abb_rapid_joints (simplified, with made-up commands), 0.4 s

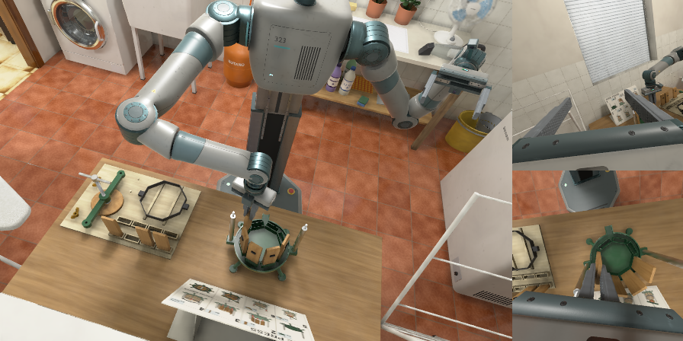R joints 78 28 -98 111 -105 82 -69, 520 -83 213, 0 0 -100, 44 90 0, 11. L joints -11 37 85 143 -64 82 -16, 322 433 605, 87 -48 -7, -49 -86 -16, 128. Torso joints 881. Base. Camera 1039 -125 1148, -60 4 -80, -7 99 11
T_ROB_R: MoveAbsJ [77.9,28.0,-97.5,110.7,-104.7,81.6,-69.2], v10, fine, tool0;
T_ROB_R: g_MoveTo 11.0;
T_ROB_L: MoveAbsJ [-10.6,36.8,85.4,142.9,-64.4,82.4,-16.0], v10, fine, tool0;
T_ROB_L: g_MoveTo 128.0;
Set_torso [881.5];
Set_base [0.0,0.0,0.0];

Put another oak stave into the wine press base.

T_ROB_R: MoveAbsJ [77.7,28.0,-97.7,110.4,-105.1,81.3,-69.5], v10, fine, tool0;
T_ROB_R: g_MoveTo 0.0;
T_ROB_L: MoveAbsJ [-10.6,36.8,85.3,142.8,-64.4,82.4,-16.2], v10, fine, tool0;
